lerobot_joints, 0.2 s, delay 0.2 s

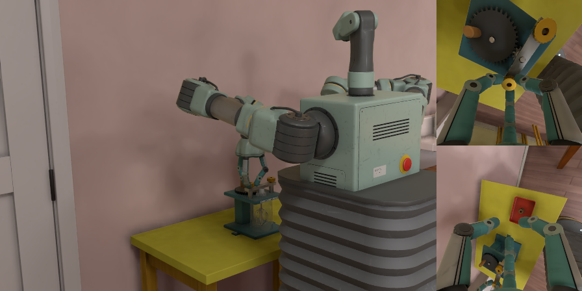R joints 102 68 -94 130 -139 107 48, 453 -342 248, 39 -12 -92, -86 30 -40, 39, tips 0 -28 147, 24 13 146, -24 14 146. L joints 103 6 -107 91 -104 88 -66, 475 -35 180, 0 0 -100, -52 -85 0, 22, tips 0 19 147, 16 -10 147, -17 -8 147. Torso joints 393. Base. Camera -829 1146 661, 76 -62 -20, -63 -77 -3
{"right_j1.pos": 102.1, "right_j2.pos": 68.0, "right_j3.pos": -94.2, "right_j4.pos": 130.4, "right_j5.pos": -139.4, "right_j6.pos": 106.6, "right_j7.pos": 47.5, "right_grip.pos": 28, "right_thumb_x.pos": 0.0, "right_thumb_y.pos": -27.8, "right_thumb_z.pos": 146.7, "right_index_x.pos": 24.3, "right_index_y.pos": 13.5, "right_index_z.pos": 146.1, "right_middle_x.pos": -23.7, "right_middle_y.pos": 14.2, "right_middle_z.pos": 146.3, "left_j1.pos": 102.6, "left_j2.pos": 6.3, "left_j3.pos": -107.4, "left_j4.pos": 91.4, "left_j5.pos": -103.7, "left_j6.pos": 88.2, "left_j7.pos": -65.9, "left_grip.pos": 15, "left_thumb_x.pos": 0.0, "left_thumb_y.pos": 19.0, "left_thumb_z.pos": 146.6, "left_index_x.pos": 16.0, "left_index_y.pos": -10.3, "left_index_z.pos": 147.1, "left_middle_x.pos": -17.1, "left_middle_y.pos": -8.1, "left_middle_z.pos": 146.7, "t1.pos": 393.4, "forward.pos": 0.0, "left.pos": 0.0, "turn_left.pos": 0.0}

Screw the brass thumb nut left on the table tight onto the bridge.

{"right_j1.pos": 102.2, "right_j2.pos": 68.0, "right_j3.pos": -94.2, "right_j4.pos": 130.4, "right_j5.pos": -139.4, "right_j6.pos": 106.6, "right_j7.pos": 47.5, "right_grip.pos": 28, "right_thumb_x.pos": 0.0, "right_thumb_y.pos": -27.9, "right_thumb_z.pos": 146.7, "right_index_x.pos": 24.4, "right_index_y.pos": 13.6, "right_index_z.pos": 146.1, "right_middle_x.pos": -23.4, "right_middle_y.pos": 14.5, "right_middle_z.pos": 146.3, "left_j1.pos": 103.2, "left_j2.pos": 6.3, "left_j3.pos": -107.2, "left_j4.pos": 91.2, "left_j5.pos": -103.2, "left_j6.pos": 88.7, "left_j7.pos": -66.7, "left_grip.pos": 19, "left_thumb_x.pos": 0.0, "left_thumb_y.pos": 21.9, "left_thumb_z.pos": 146.7, "left_index_x.pos": 18.7, "left_index_y.pos": -11.6, "left_index_z.pos": 147.2, "left_middle_x.pos": -18.9, "left_middle_y.pos": -9.6, "left_middle_z.pos": 146.8, "t1.pos": 393.4, "forward.pos": 0.1, "left.pos": 0.0, "turn_left.pos": 0.0}
